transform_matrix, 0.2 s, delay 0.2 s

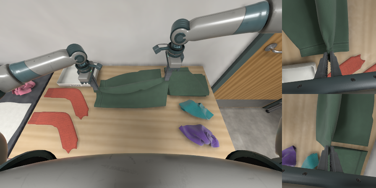R 545 -144 1012, 0 0 -100, 100 1 0, 6. L 550 290 907, -1 0 -100, -100 0 1, 9. Base. Head 0 58. Camera 126 1 1512, 53 0 -85, 0 -100 0
right matrix: -0.005 1.000 0.001 0.545 1.000 0.005 0.005 -0.144 0.005 0.001 -1.000 1.012; gripper: 0.006
left matrix: 0.003 -1.000 -0.005 0.550 -1.000 -0.003 -0.001 0.290 0.001 0.005 -1.000 0.907; gripper: 0.009
base: 0.000 0.000 0.000
head: 0.001 1.011

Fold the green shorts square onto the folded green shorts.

right matrix: -0.005 1.000 0.003 0.544 1.000 0.005 0.005 -0.144 0.005 0.003 -1.000 1.013
left matrix: 0.003 -1.000 -0.003 0.549 -1.000 -0.003 0.000 0.290 0.000 0.003 -1.000 0.908; gripper: 0.006
head: 0.001 1.010
